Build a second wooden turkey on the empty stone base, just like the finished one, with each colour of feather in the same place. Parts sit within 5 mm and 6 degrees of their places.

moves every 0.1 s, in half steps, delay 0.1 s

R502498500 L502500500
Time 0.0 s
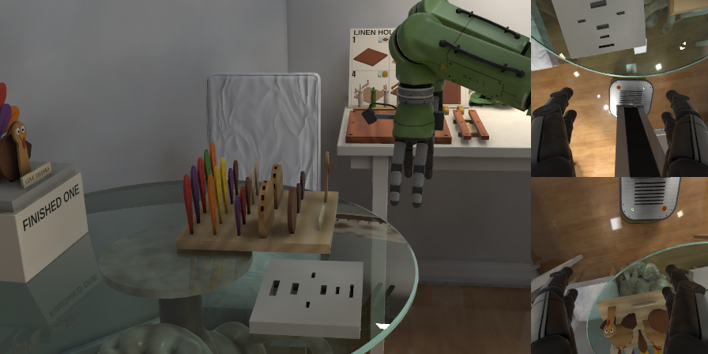C520 R589611632500600500466500406126t518426647i518574647m482574647r482426647e655568598 L564611544500600500534500594126t518574647i518426647m482426647r482574647e627562502

R502504500 L502504500
R502516498e500518500 L502516500e500518500
R502532498e500534500 L502532498e500534500
R502546500e502544500 L502546498e502544500
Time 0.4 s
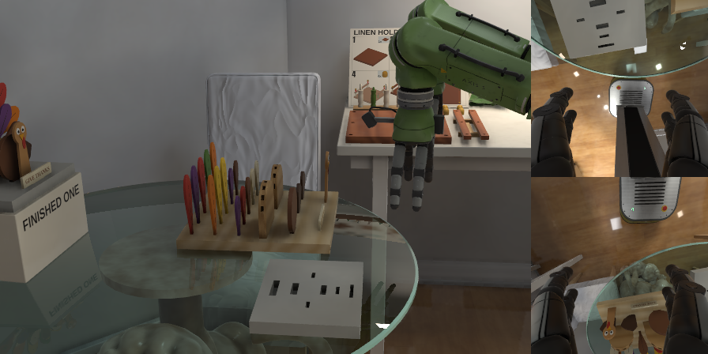C520 R589613632500600500466500406126t518426647i518574647m482574647r482426647e655569598 L564613544500600500534500594126t518574647i518426647m482426647r482574647e627564502

R502552500e502548500 L500550500e502546500
R502550500e500548500 L502548500e500548500
R500544500e500546500 L502546500e500546500
R502542500e500544500 L502544500e500544500
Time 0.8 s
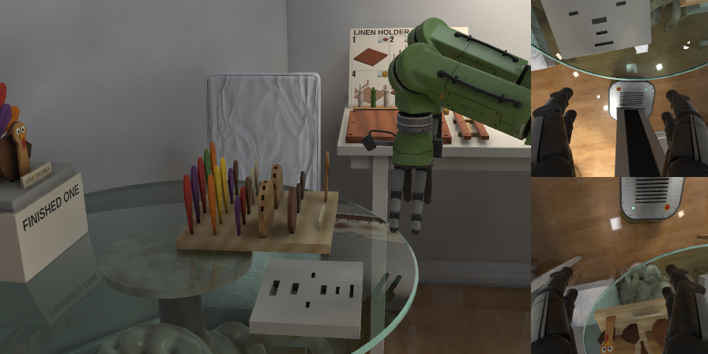C520 R589624632500600500466500406126t518426647i518574647m482574647r482426647e655579598 L564624544500600500534500594126t518574647i518426647m482426647r482574647e627574502

R502542498e500544500 L502542500e500544500
R502534498e500540500 L502534498e500540500
R502520500e498528500 L502520498e500528500
hold
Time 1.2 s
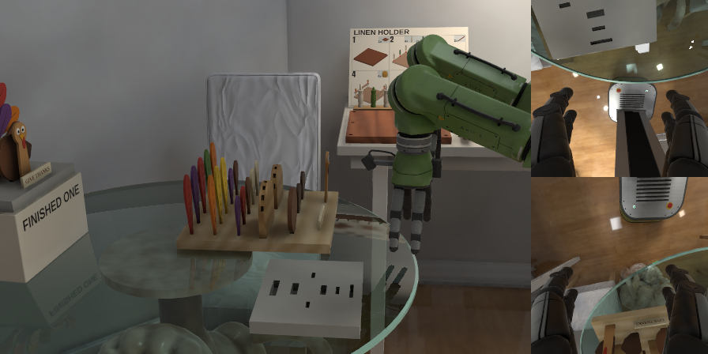C520 R589632632500600500466500406126t518426647i518574647m482574647r482426647e655589598 L564632544500600500534500594126t518574647i518426647m482426647r482574647e627583502

hold
hold
hold
hold
R485496508 L479506491494492513500t500494500i500506500m500506500r500494500
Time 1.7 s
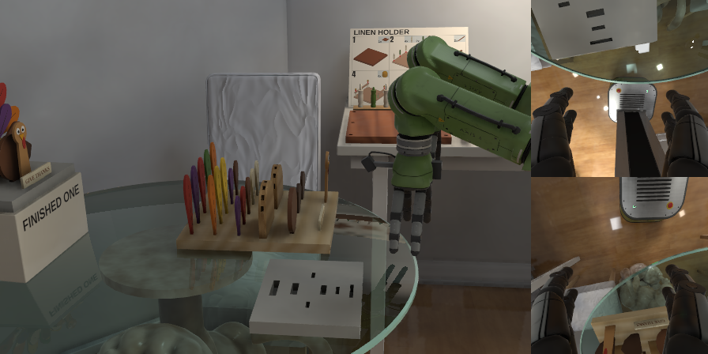C520 R589633632500600500466500406126t518426647i518574647m482574647r482426647e655590598 L564633544500600500534500594126t518574647i518426647m482426647r482574647e627584502

R468490518 L455512480487482526500t500489500i500511500m500511500r500489500
R452484533 L438514476485478536500t500489500i500512500m500512500r500488500
R439480544 L429510479484476545500t500491500i500511500m500511500r500489500
R427474556 L412500489487474558500t500494500i500511500m500511500r500489500
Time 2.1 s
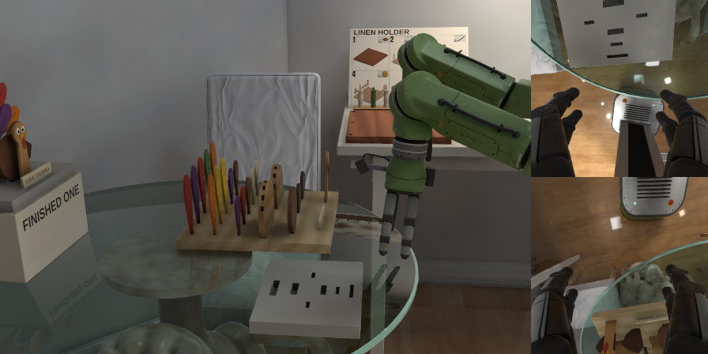C520 R583631636500600500467500406126t518426647i518574647m482574647r482426647e648589602 L556635540485598492523512597111t518564647i518437647m482437647r482563647e627587502

R422466565 L398486503491474572500t500495500i500511500m500511500r500489500
R422460569501496504500 L396464524498478579500t500495500i500511500m500511500r500489500
R427458572501492508500 L403446543509484582500t500493500i500511500m500511500r500489500
R437456571502484516500 L417432559517494581500t500492500i500511500m500511500r500489500
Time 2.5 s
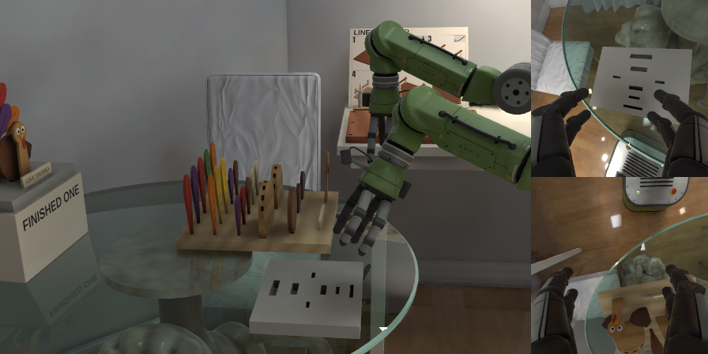C520 R566624649500600499468499405126t518426647i518574647m482574647r482426647e631582612 L534631540445580479495523597090t518556647i518450647m482450647r482550647e625594503

R446456566501478522500 L431422572522502578500t500491500i500512500m500512500r500489500
R458454562501472526500 L448416579528510571500t500491500i500512500m500512500r500488500
R466454563501470526500e482496547 L461414586529518565500t500491500i500512500m500512500r500488500e500512502
R474452564499470526500 L474416592524528559500t500492500i500512500m500512500r500488500
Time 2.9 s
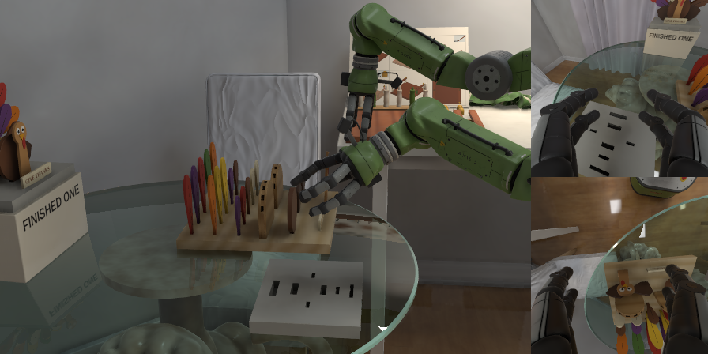C520 R554615664487599498482496402126t518426647i518574647m482574647r482426647e621578623 L517615555410543487487503599065t518545647i518464647m482464647r482537647e624599506

R480448563499470526500 L487418597517536556500t500489500i500513500m500513500r500487500
R492444564500470528500 L501418597509546553500t500488500i500512500m500512500r500488500
R506442562500470528500 L515422595499554553500t500488500i500506500m500506500r500494500
R523440555501470526500 L529426581485556552500t500487500i500504500m500504500r500496500
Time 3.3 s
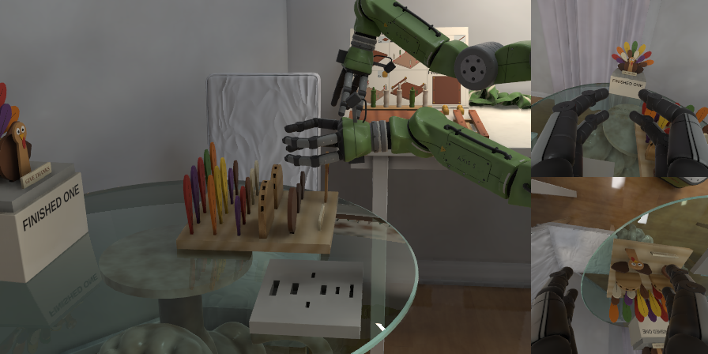C520 R548605678470595492506493400126t518426647i518574647m482574647r482426647e619574633 L512596576401504514513489599037t518532647i518479647m482479647r482522647e623601507

R537442548501470526500 L537434564473556554500t500496499i500507498m500507498r500493498
R549448538499472524500 L535450536470546548500t500489496i500519493m500519493r500481493
R556454529499476522500 L530466514469534540500t500496500i500499500m500499500r500500499
R553464517500482516500 L522478501474524532500t500493498i500505498m500505498r500494498
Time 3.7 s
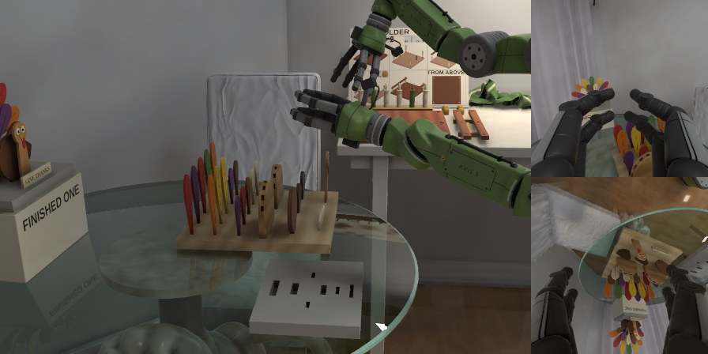C520 R555593689455588483529496404126t518426647i518574647m482574647r482426647e625570642 L519582591417476551548516586015t518520646i518489645m482489645r482512645e625605504

R543476508501488510500 L514484496479516521500t500501502i500491503m500491503r500509503
R537482503501492506500 L509484495484510516500t500501501
R536484501499494504500 L513488492484512518500
R538484499498496502500 L521484489477520527500i500497501
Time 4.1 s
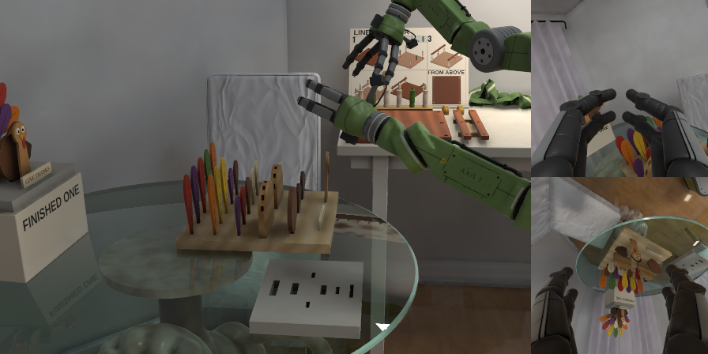C520 R563587692449584479538500408126t518426647i518574647m482574647r482426647e631568645 L522579592428472564554537576013t518516646i518488645m482488645r482512645e626610503

R534488498 L528486486466526533500
R522492497500498500500 L535506489457534528500
L540530497453540514500
L547556504452544490500
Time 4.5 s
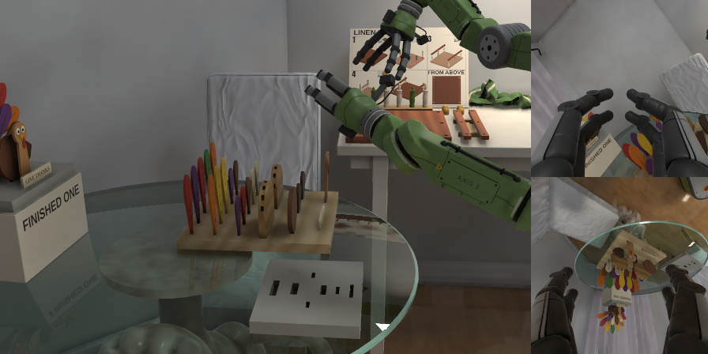C520 R571585692448583477540500409126t518426647i518574647m482574647r482426647e635566644 L528576591445474580554561557018t518517646i518483647m482483646r482517646e627611503

L550578510451542468500
L550588510449532452500
L549590504448522442500
L546584498444510441500
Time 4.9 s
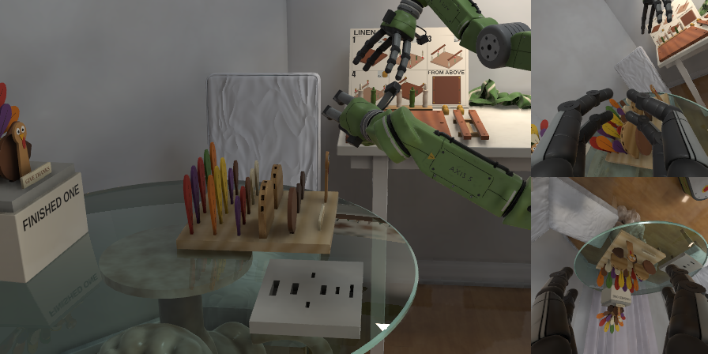C520 R571585692449583477541500409126t518426647i518574647m482574647r482426647e634566644 L538590593472509596573567516018t518517646i518483647m482483646r482517646e622610504

L541576491440500445500
L530562484439490452500
L519548477438482460500
L508534467439474468500
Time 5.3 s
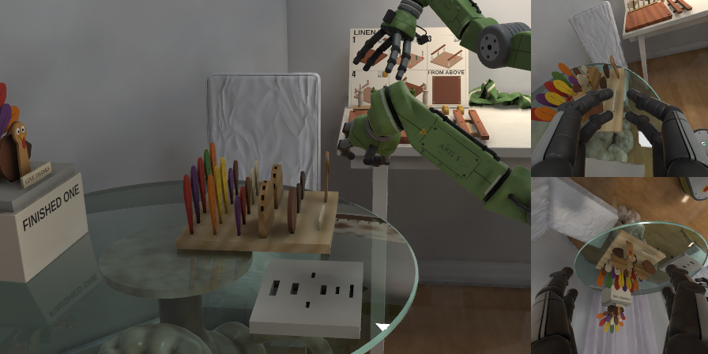C520 R571585692449583477541500409126t518426647i518574647m482574647r482426647e634566644 L549610592490558581595528491018t518517646i518483647m482483646r482517646e615609509

L498522458442468475500e455484544
L490512451445464481500e459482544
L485502449450462488500e463480539
L488498451461466493500e477478527
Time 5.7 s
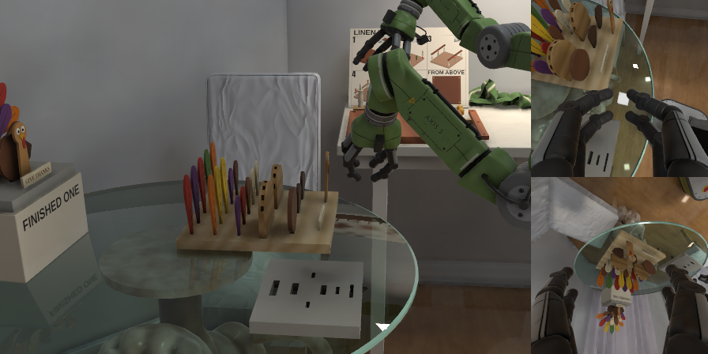C520 R571585692449583477541500409126t518426647i518574647m482574647r482426647e634566644 L549616583490587548600508506018t518517646i518483647m482483646r482517646e606606517

L490500455469472494500
L495500458473478495500
L499502462477482495500
L505504461479484495500
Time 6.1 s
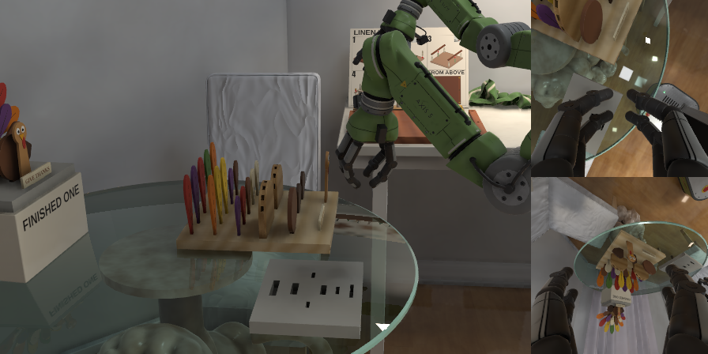C520 R571585692449583477541500409126t518426647i518574647m482574647r482426647e635566644 L546616573487597522596507525018t518517646i518483647m482483646r482517646e604600520

L509512460481488494500
L518534465485492492500
L525556473486496488500
L525570477488500487500
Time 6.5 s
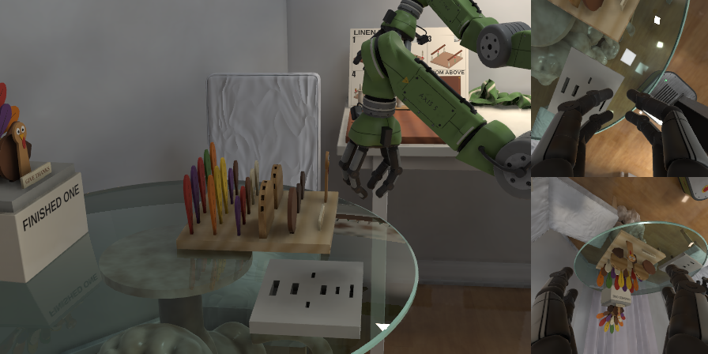C520 R571585692449583477541500409126t518426647i518574647m482574647r482426647e635566644 L547619566490599509594507533018t518517646i518483647m482483646r482517646e607594518

L523574479491502489500
L518562485495500493500
L511542491497500496500
L505522493
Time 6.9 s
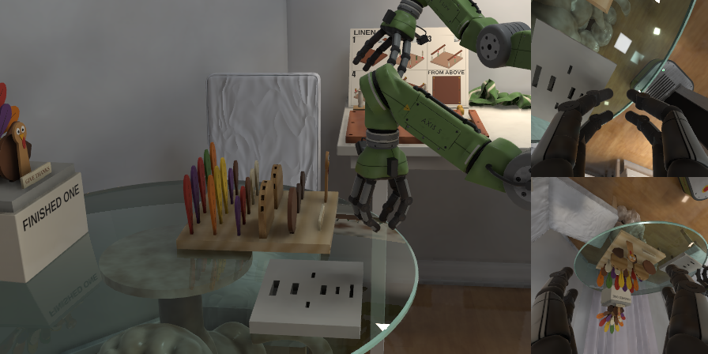C520 R571585692449583477541500409126t518426647i518574647m482574647r482426647e634566644 L553635561499600500594501533018t518517646i518483647m482483646r482517646e610599515

hold
hold
hold
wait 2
R503496494 L502498498
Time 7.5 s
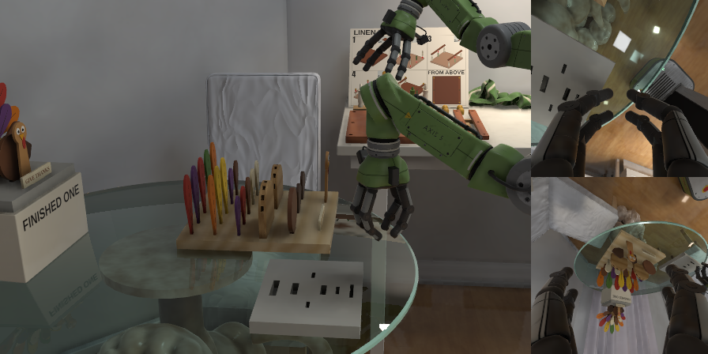C520 R571585692449583477541500409126t518426647i518574647m482574647r482426647e635566644 L554638560500600500594500533018t518517646i518483647m482483646r482517646e611600515

R503494494 L503498496
hold
hold
L500498498
hold
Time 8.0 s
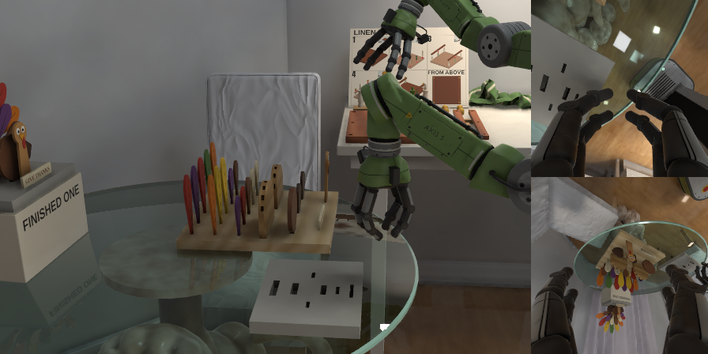C520 R571584692449583477541500409126t518426647i518574647m482574647r482426647e635566644 L554638560500600500594500533018t518517646i518483647m482483646r482517646e611600514

B500498501
B502493504
B504485509
B506477513
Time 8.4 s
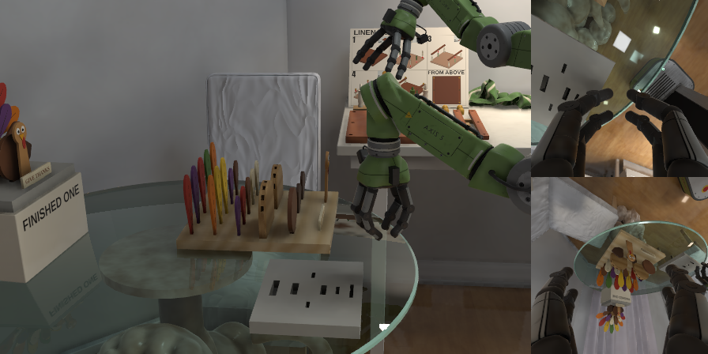C520 R570584692449583477542500409126t518426647i518574647m482574647r482426647e634566645 L554638560500600500594500533018t518517646i518483647m482483646r482517646e611600516

B507470517
B509463521
B511456525
B513451528
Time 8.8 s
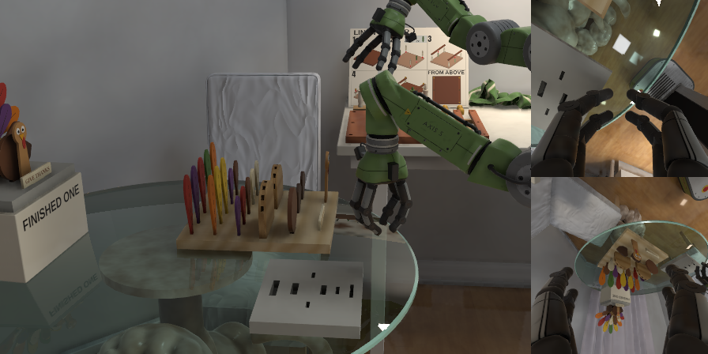C520 R565584698450583475545500411126t518426647i518574647m482574647r482426647e630566656 L554638566500600500593500537018t518517646i518483647m482483646r482517646e614600526

B515447531
B516444532
B516441534
B516439535
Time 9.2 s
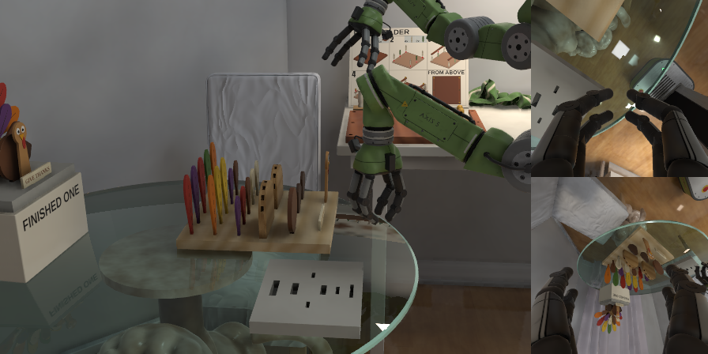C520 R552584714453583470554500416126t518426647i518574647m482574647r482426647e622566676 L554638581500600500589500546018t518517646i518483647m482483646r482517646e617600544

B516439535
B516440534
B516441534
B515444533
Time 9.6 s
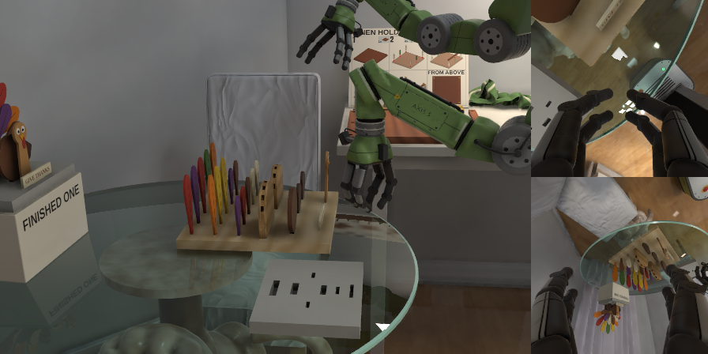C520 R537584729456583465562500422126t518426647i518574647m482574647r482426647e610566698 L552638597500600500584500555018t518517646i518483647m482483646r482517646e619600567

B514448531
B513452528
B511457524
B509463521
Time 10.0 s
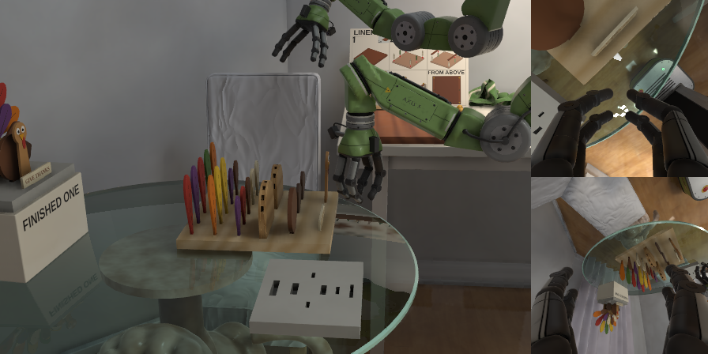C520 R521584740459583461569500428126t518426647i518574647m482574647r482426647e597566716 L549638610500600500578500562018t518517646i518483647m482483646r482517646e618600586

B507471517
B506478513
B504485508
hold
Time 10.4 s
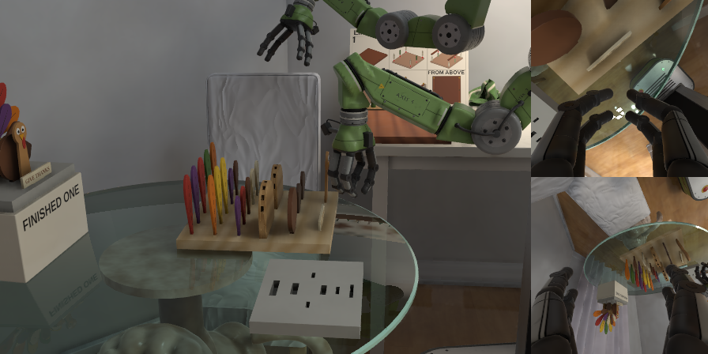C520 R512584746462583459573500431126t518426647i518574647m482574647r482426647e589566726 L547638618500600500575500566018t518517646i518483647m482483646r482517646e617600597

hold
hold
hold
hold
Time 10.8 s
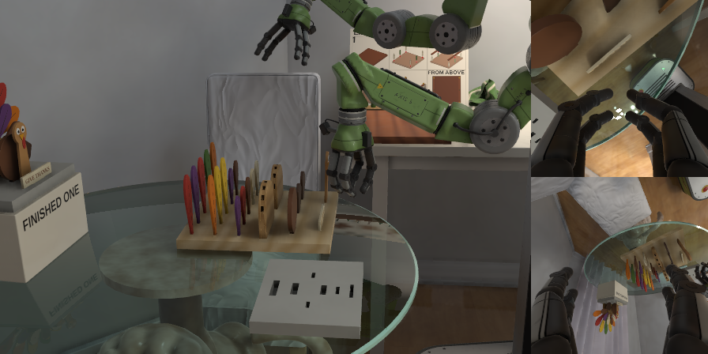C520 R511584746462583459573500432126t518426647i518574647m482574647r482426647e589566727 L546638618500600500574500567018t518517646i518483647m482483646r482517646e617600599

hold
hold
hold
hold
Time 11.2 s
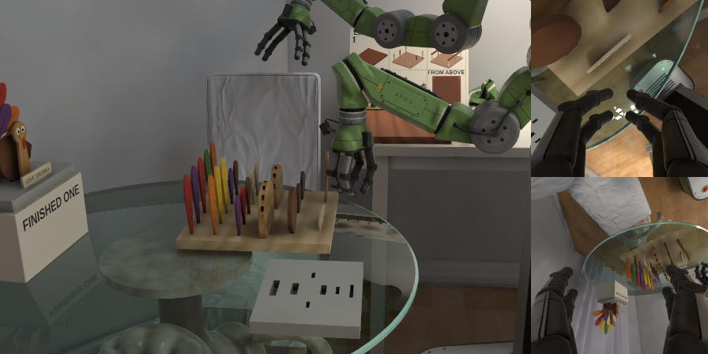C520 R511584747462583459573500432126t518426647i518574647m482574647r482426647e588566727 L546638619500600500574500567018t518517646i518483647m482483646r482517646e617600599

hold
L497504504500506500500
L489508511500512500500
L486510514500518500500
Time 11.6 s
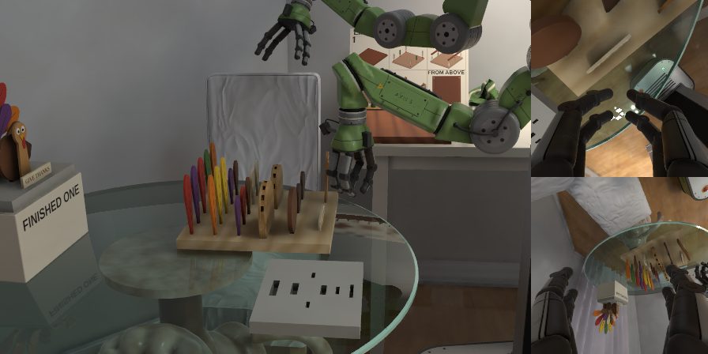C520 R511584746462583459573500432126t518426647i518574647m482574647r482426647e588566727 L546638618500600500575500567018t518517646i518483647m482483646r482517646e616600599

L487512512500524500500
L489514511500532500500
L485512512500536502500
L483512512500538502500
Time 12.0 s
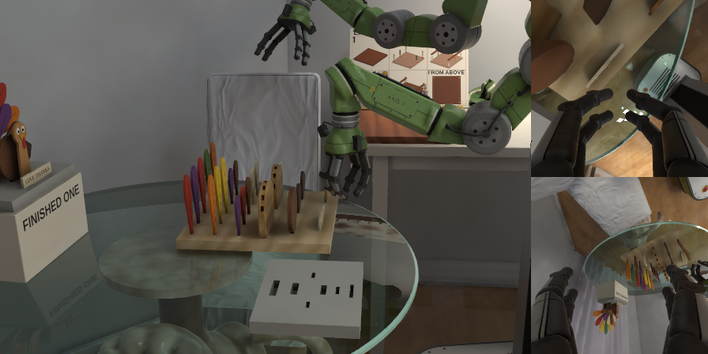C520 R511584747462583459573500432126t518426647i518574647m482574647r482426647e588566727 L543641622500600500584500554018t518517646i518483647m482483646r482517646e613601600

L481512511500538500500
L479512511502538500500
L477510509502538500500
L477510507500538502500
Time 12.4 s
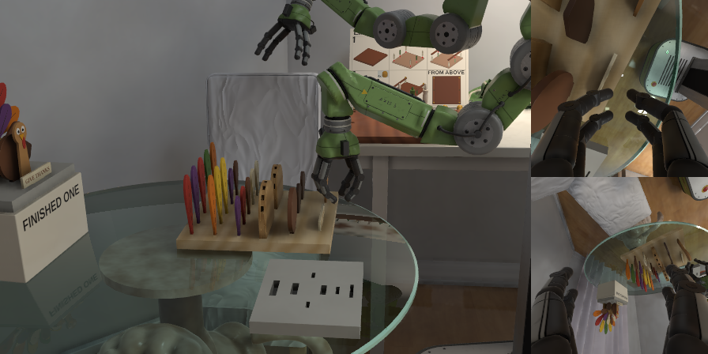C520 R511584747462583459573500432126t518426647i518574647m482574647r482426647e588566727 L538644625500600500597500525018t518517646i518483647m482483646r482517646e609601602

L478510505500538502500
L480510505500534502500
L482510502500530500500
L484510502500524500500
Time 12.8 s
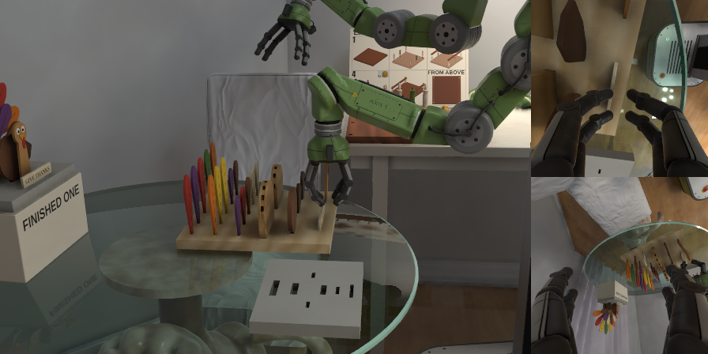C520 R511584747462583459573500432126t518426647i518574647m482574647r482426647e588566727 L533647626500600500600500498018t518517646i518483647m482483646r482517646e605601603

L484510502500516502500
L490514501500508502500
L496516501
L500510498
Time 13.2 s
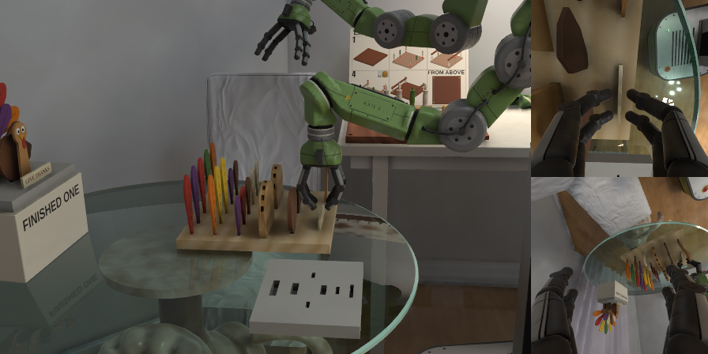C520 R511584747462583459573500432126t518426647i518574647m482574647r482426647e588566727 L530649627500600500599500485018t518517646i518483647m482483646r482517646e602600604

hold
L504500497500500500500
hold
hold
hold
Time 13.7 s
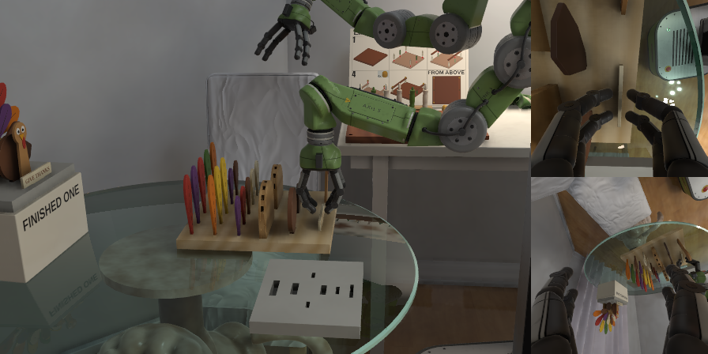C520 R511584747462583459573500432126t518426647i518574647m482574647r482426647e588566727 L529651627500600500599500485018t518517646i518483647m482483646r482517646e602601604

L502504500
L502510502502502502500
L502516500
L502520498
L502518498
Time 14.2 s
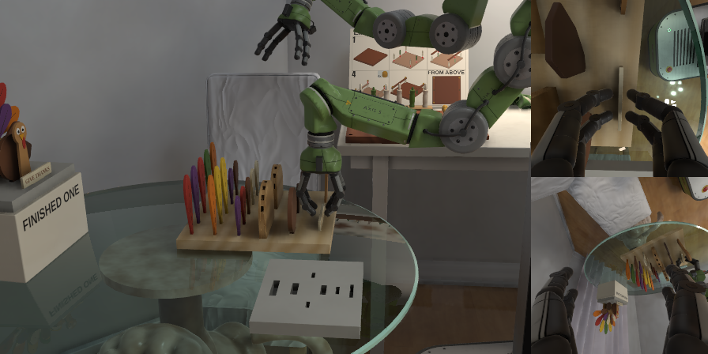C520 R511584747462583459573500432126t518426647i518574647m482574647r482426647e588566727 L529653627499600500599501484018t518517646i518483647m482483646r482517646e603601604

L502514500
L502506500
hold
hold
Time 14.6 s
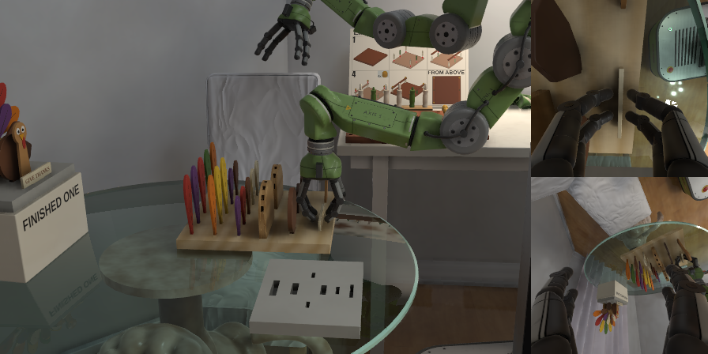C520 R511584747462583459573500432126t518426647i518574647m482574647r482426647e588566727 L529656627499600501599501484018t518517646i518483647m482483646r482517646e603601604

Lt500495500i500505500m500505500r500496500
hold
Lt500495500i500505500m500505500r500496500
Lt500495500i500505500m500505500r500496500
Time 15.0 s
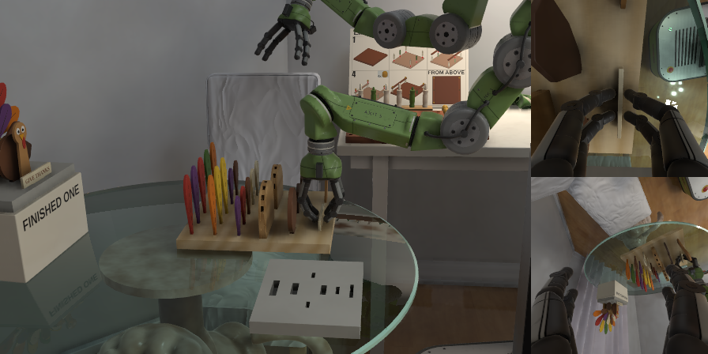C520 R511584747462583459573500432126t518426647i518574647m482574647r482426647e588566727 L529656627499600501599501484010t518513646i518487647m482487647r482514646e604601604

Lt500495500i500505500m500505500r500496500
Lt500495500i500505500m500505500r500496500
Lt500501500i500501500m500501500r500496501
Lt500497498i500505498m500504498r500497499
Lt500491496i500513494m500512494r500490495
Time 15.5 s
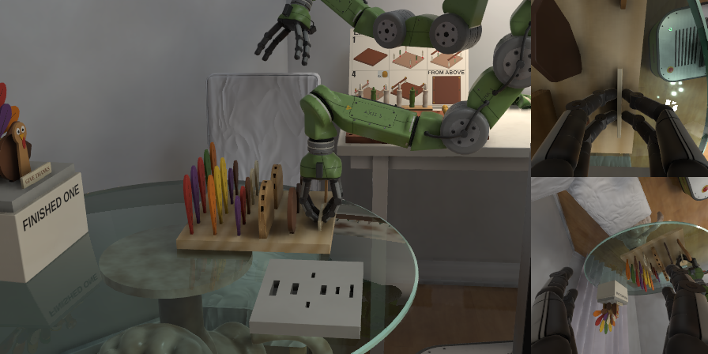C520 R511584747462583459573500432126t518426647i518574647m482574647r482426647e588566727 L529656627499600501599501484003t518509647i518490648m482491647r482510647e604601604

Lt500486494i500519491m500519491r500483491
L502490498t500485493i500520489m500520490r500481490
L502474498
L501462496i500520490r500482491
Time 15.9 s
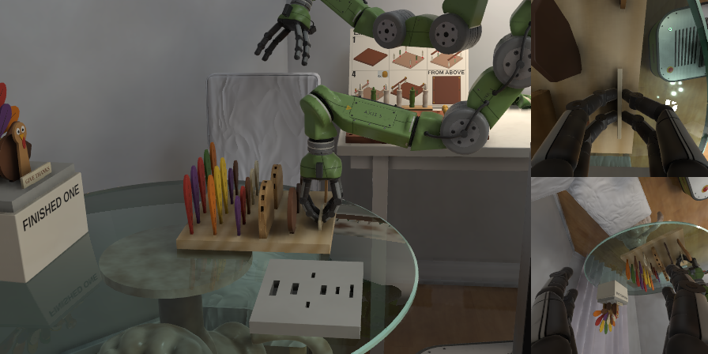C520 R511584747462583459573500432126t518426647i518574647m482574647r482426647e588566727 L530656627499600501599501484001t518508646i518492647m482492646r482509646e604601604

L503458494
L503464479
L505474461
L506482439
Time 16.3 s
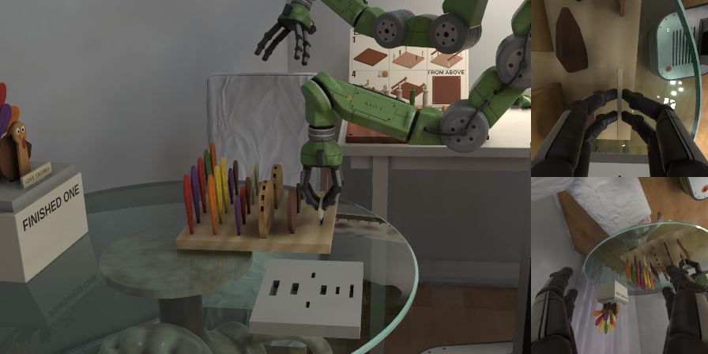C520 R511584747462583459573500432126t518426647i518574647m482574647r482426647e588566727 L530649627499600501599501484000t518508646i518492647m482492646r482509646e603601603

L509486418
L510488406
L511492398
L512492393
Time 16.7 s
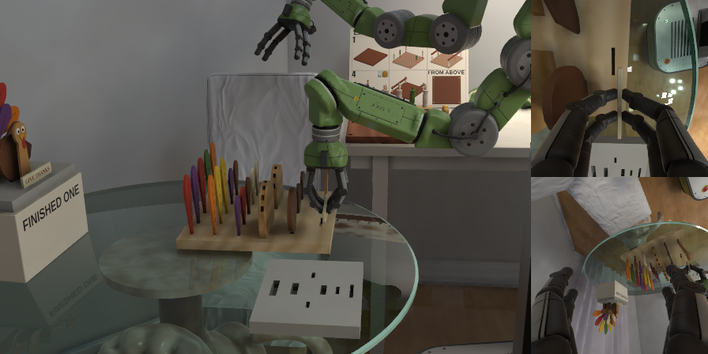C520 R511584747462583459573500432126t518426647i518574647m482574647r482426647e588566727 L531645610499600501599501484000t518508646i518492647m482492646r482509646e606601598

L512492392
L512494392
L510494394
L510496392
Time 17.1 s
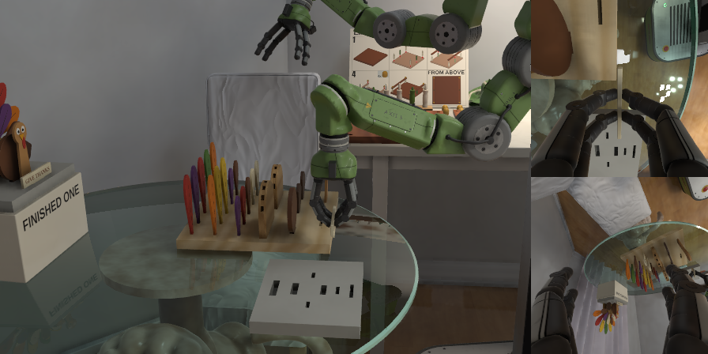C520 R511584747462583459573500432126t518426647i518574647m482574647r482426647e588566727 L533644590499600501599501484000t518508646i518492647m482492646r482509646e608602592

L510496392498500502500
L510496394
L510498394
L511500402
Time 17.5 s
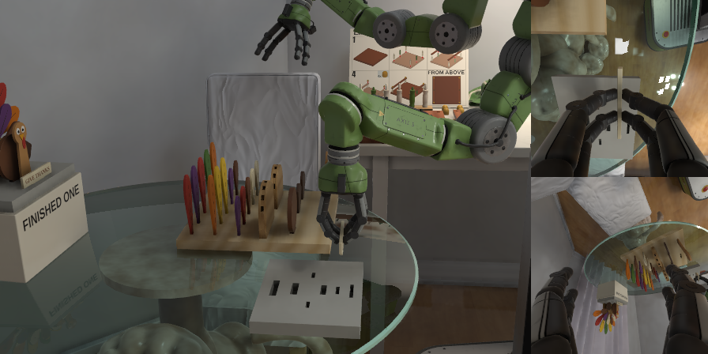C520 R511584747462583459573500432126t518426647i518574647m482574647r482426647e588566727 L535643564498600501599502484000t518508646i518492647m482492646r482509646e608601585

L511504412
L509508430
L505514449
L504520469
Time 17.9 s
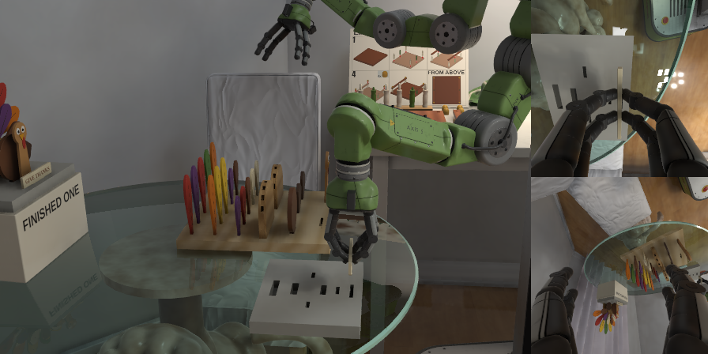C520 R511584746462583459573500432126t518426647i518574647m482574647r482426647e588566727 L537644546498600501599502484000t518508646i518492647m482492646r482509646e605600579

L504526485
L502520498
L502510500
hold
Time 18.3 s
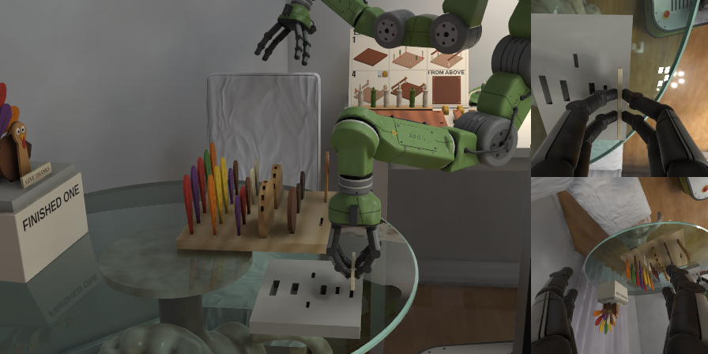C520 R511584746462583459573500432126t518426647i518574647m482574647r482426647e588566727 L538649541498600501599502484000t518508646i518492647m482492646r482509646e605600577

hold
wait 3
L500498502
hold
hold
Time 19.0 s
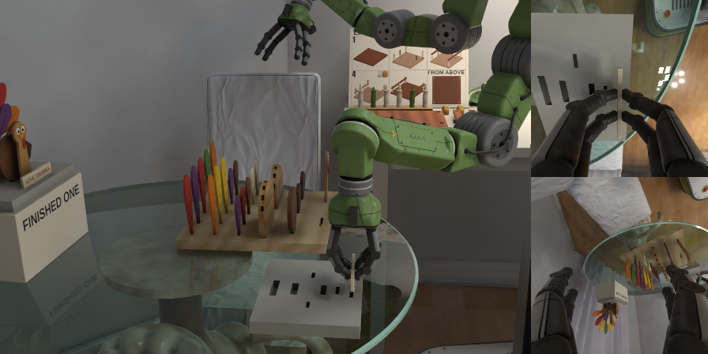C520 R511584746462583459573500432126t518426647i518574647m482574647r482426647e588566727 L538649542498600501599502484000t518508646i518492647m482492646r482509646e605600578

Lm500518491r500481490
hold
L502500500
L502504502
L500508502502502500500
L500510500
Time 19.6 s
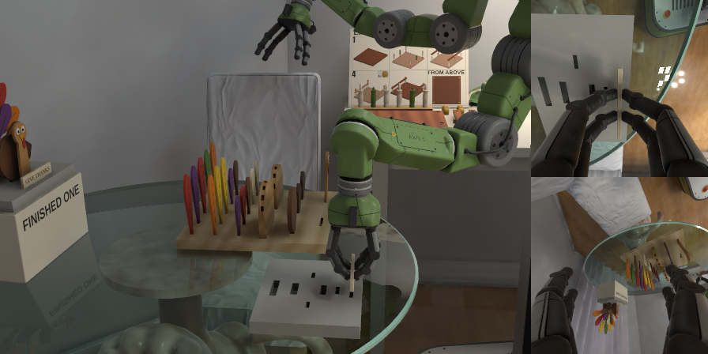C520 R511584746462583459573500432126t518426647i518574647m482574647r482426647e588566727 L538650542498600501599502484000t518508646i518492647m482492646r482509646e606600578

L500510498
L502510500
L502510500500502502500
L502510500
